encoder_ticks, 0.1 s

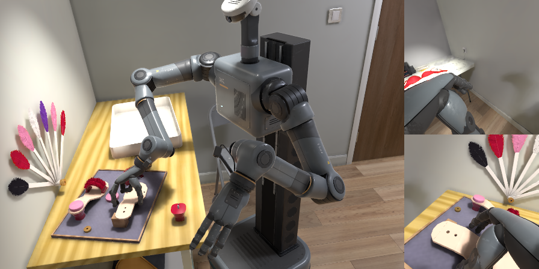R joints 76 44 -101 109 27 -69 146, 589 -7 52, 21 34 -92, 85 -53 0, 74, tips 17 2 124, 28 92 125, 6 91 125, -13 40 67. L joints -7 37 20 137 29 -86 62, 491 410 220, 38 -29 -88, -72 -69 -8, 96, tips 17 13 122, 29 -106 123, 6 -107 125, -18 -107 121. Torso joints 632. Base. Camera 737 921 815, -39 -77 -50, -87 49 -8
2914,2550,903,3292,2357,1265,3704,74,17,2,124,28,92,125,6,91,125,-13,40,67,1973,2472,2275,3603,2379,1071,2755,96,17,13,122,29,-106,123,6,-107,125,-18,-107,121,632,0,0,2048

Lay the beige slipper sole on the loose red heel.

2914,2550,904,3291,2357,1265,3704,69,17,6,124,28,89,125,6,86,125,-13,40,67,1973,2472,2275,3602,2379,1071,2755,96,17,13,122,29,-106,124,6,-107,125,-18,-107,121,632,0,0,2048
